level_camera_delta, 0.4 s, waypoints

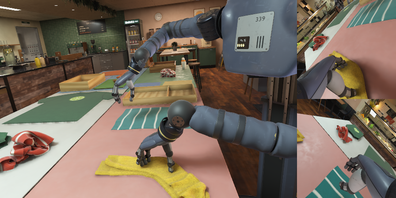R -138 261 912, 0 100 0, -99 0 -16, 40, tips 15 19 124, 21 75 125, 4 74 125, -12 75 121, -28 77 109. L -5 385 559, 0 100 0, 78 0 -62, 78, tips 15 0 124, 21 -93 125, 4 -93 125, -13 -93 122, -28 -95 107. Base. Camera 1203, -3 28 96, 100 10 0

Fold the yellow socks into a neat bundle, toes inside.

R500500500500500500501t500500500i500500500m500501500r500500500l499500501 L500506500500500500494t500496500i500506500m500505500r500504500l500504502 B500500500
